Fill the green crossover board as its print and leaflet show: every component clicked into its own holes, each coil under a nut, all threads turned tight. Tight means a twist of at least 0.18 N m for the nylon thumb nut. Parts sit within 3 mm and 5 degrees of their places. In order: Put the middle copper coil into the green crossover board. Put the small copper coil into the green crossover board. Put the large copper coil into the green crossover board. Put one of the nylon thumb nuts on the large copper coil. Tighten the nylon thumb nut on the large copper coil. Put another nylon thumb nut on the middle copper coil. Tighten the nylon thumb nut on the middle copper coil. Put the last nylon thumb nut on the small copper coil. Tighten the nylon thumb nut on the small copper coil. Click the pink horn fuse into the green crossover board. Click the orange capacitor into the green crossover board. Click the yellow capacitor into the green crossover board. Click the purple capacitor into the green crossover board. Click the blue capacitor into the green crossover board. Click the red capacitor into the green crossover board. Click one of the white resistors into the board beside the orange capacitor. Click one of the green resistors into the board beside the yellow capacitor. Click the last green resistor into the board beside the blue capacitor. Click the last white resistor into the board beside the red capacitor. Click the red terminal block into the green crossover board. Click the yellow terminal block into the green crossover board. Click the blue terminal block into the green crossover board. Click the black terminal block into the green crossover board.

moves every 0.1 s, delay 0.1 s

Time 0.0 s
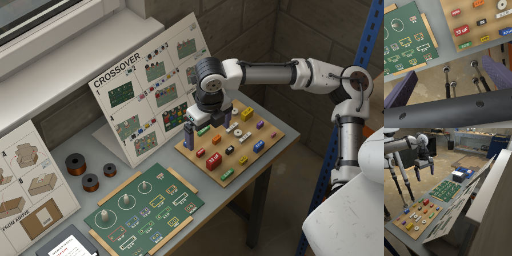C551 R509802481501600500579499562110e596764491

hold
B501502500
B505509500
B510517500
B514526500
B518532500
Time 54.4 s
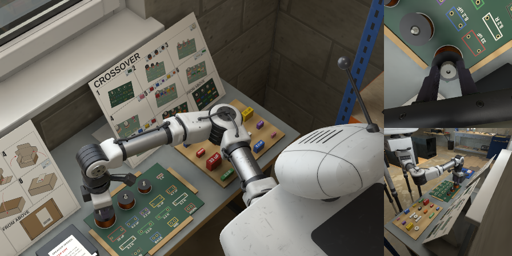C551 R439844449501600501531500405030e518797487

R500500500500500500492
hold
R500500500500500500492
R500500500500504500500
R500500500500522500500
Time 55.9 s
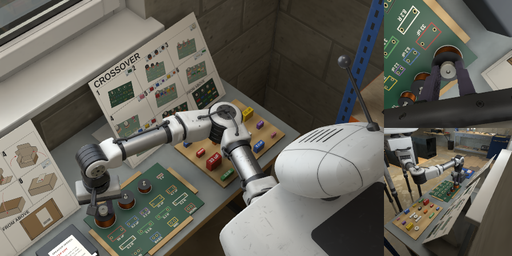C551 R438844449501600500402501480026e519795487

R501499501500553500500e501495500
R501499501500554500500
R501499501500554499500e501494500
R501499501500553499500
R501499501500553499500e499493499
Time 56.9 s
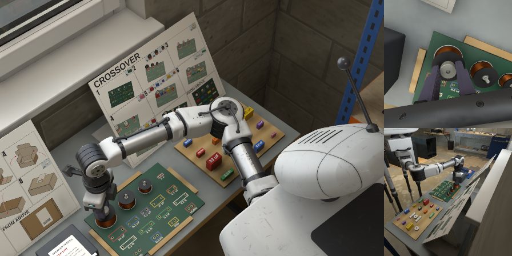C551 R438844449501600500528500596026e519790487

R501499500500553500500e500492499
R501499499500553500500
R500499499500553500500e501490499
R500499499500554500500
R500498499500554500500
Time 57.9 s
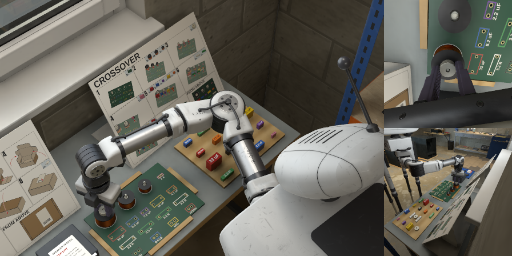C551 R438844449501600500591499458026e520783486

hold
R500499500500501500510
R500499500500501500508
hold
hold
R500499500
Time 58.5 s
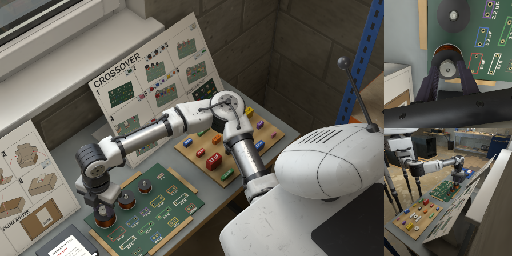C551 R438844449501600500590499456036e520783486

R500492501
R502484502500499500500
R512483508500496500500e515491503
R523488517500491500500e526493506
R533494527500487500500e541499510
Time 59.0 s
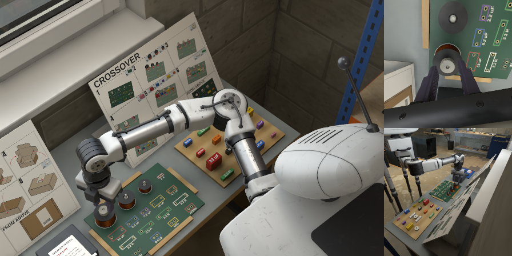C551 R439839450501600500590499457034e522780487

R541498532500484500500e549503510
R544500534500482500500
R544500534500482500500
R544500534500483499500
R545500535500483499500e551506498
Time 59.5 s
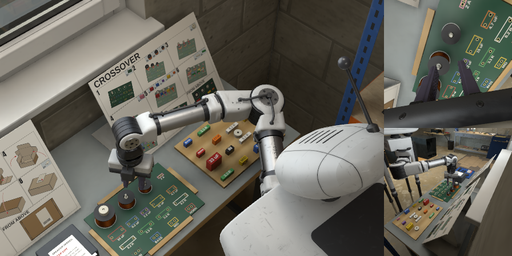C551 R461837467500600500599500485034e547783491

R545500535500482499500e550506495
R545500535500482499500e549506492
R544500535500482499500
R544500534500482500500
R545500534500482500500
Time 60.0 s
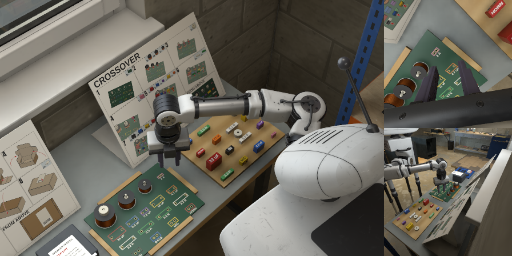C551 R485837485501600500598499518034e574787488

R545501535501483499500e538507485
R545501535501483499500e534504484
R545500534500482499500e533504483
R544500535500482500500e528507484
R544500535500482500500e526507484
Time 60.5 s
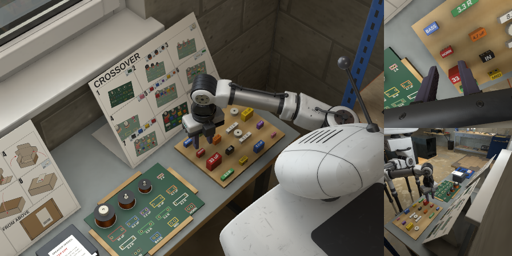C551 R506837501501600500589499546034e594791480

R544501534500482499500e522503485
R543502532501483499500
R534507526501486499500
R524512519500490500500
R513518510500495500500
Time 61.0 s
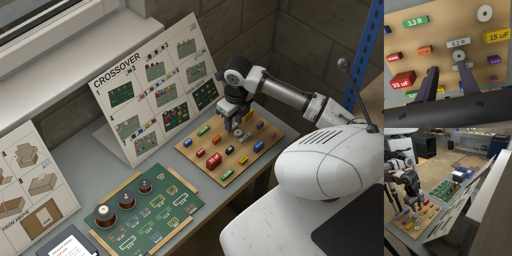C551 R529837519501600500570499571034e605795472

R505521504
R500517501
R499510500
hold
R500501500
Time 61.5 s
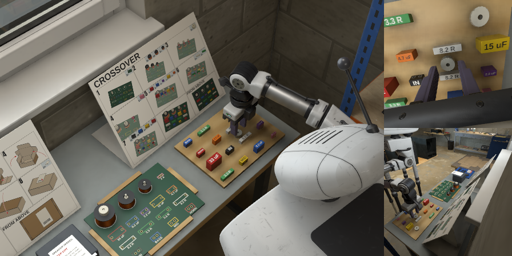C551 R534846523500600500565500576034e606800471

Re500496500
hold
hold
hold
hold
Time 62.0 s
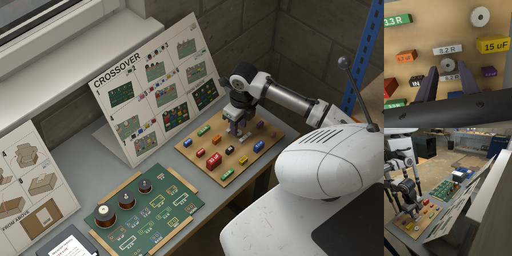C551 R534847523501600500565500576034e606799471

hold
R500501500
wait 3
R500506499
R500512499
R500514499
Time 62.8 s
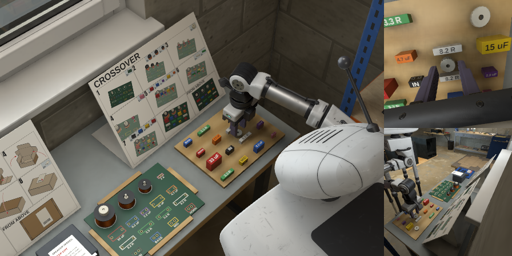C551 R534848523501600500565500576034e606800471

R500512500500500500466
R500507500
hold
R500500500
hold
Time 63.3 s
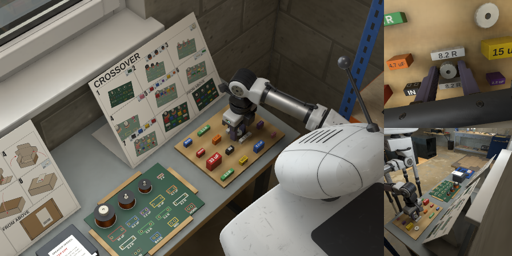C551 R534853522501600500565500576031e607802471

hold
R500498500
R499488499500498500500
R497477498500495500500
R490469493500486500500
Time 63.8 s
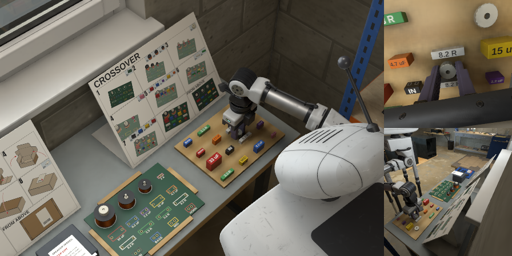C551 R533851522500600500565500576026e607802471

R482468486500476499500e491482507
R474475481500466499500e488484509
R470486478499459500500e486491510
R468495477499456500500e486493510
R468498477500456500500e486486509
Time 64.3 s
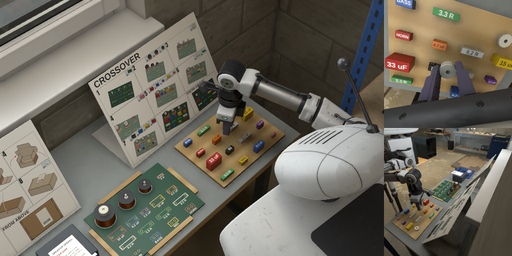C551 R523838515501600500521499598026e602794475

R468499477500456500500e484489510
R468501477499457500500e481499512
R468501477499457500500e478503513
R468500476500456500500e477504513
R468499476500456501500e477503512
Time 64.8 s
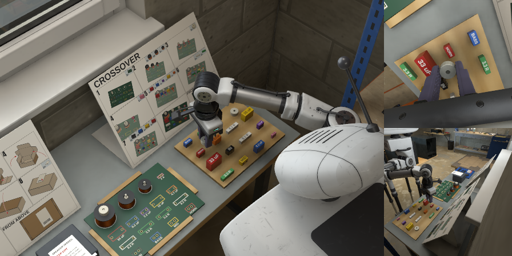C551 R508837504501600500451501587026e592791481

R468500477499457500500e475501512
R469501477499457500500
R469500477500456500500
R468500477500456500500e469504511
R468500476500456500500e467502510
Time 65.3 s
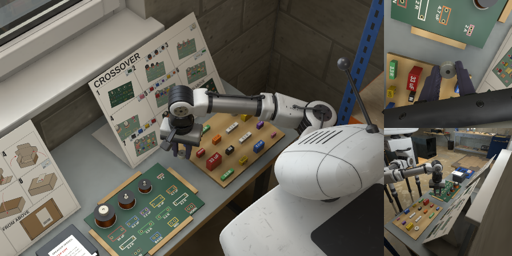C551 R490837490501600500401501516026e578793487

R468500476500456501500e467501508
R469500476500457501500e468503507
R469500477500457500500e465502505
R468500477500456500500e462500504
R468501477499456500500e463504503
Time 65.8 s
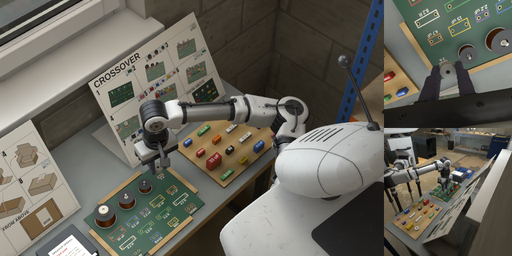C551 R473837478501600501420501440026e560794492

R469499477499457500500e462501501
R471502477500459500500e466504500
R473501480500462501500e467502498
R478502484500470501500e475503498
R485504489500479500500e482501498
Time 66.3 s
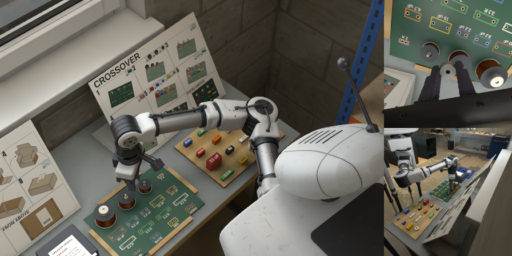C551 R457838466501600500485501401026e541795492

R491509493500487500500
R495511496500493500500
R498511499500497500500
R499507500
R500504500
